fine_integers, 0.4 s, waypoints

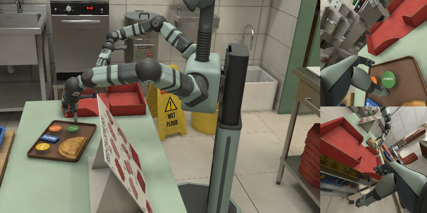R 568 -184 956, 4 20 -98, 15 97 21, 81, tips 12 -11 103, 18 89 104, 3 89 105, -11 90 102. L 563 328 940, 0 0 -100, -61 79 0, 76, tips 13 4 105, 20 -86 105, 5 -85 105, -9 -34 55. Base. Camera 42 1640 1674, 11 -89 -44, -99 -14 5
56798,-18361,95639,2327,30927,3197,8060,1245,-1058,10295,1802,8926,10418,313,8944,10526,-1065,9029,10232,56319,32824,93967,10103,-29719,65,7630,1311,351,10454,2022,-8600,10526,516,-8477,10497,-861,-3383,5543,0,0,0

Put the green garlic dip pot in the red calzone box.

56788,-18378,95638,2476,30898,3205,8060,1253,-980,10341,1792,8907,10438,321,8846,10514,-1057,8942,10231,56309,32932,90946,10112,-29715,65,6307,1257,-281,10450,2005,-7799,10514,512,-7576,10493,-862,-3325,5576,-1,4,-4
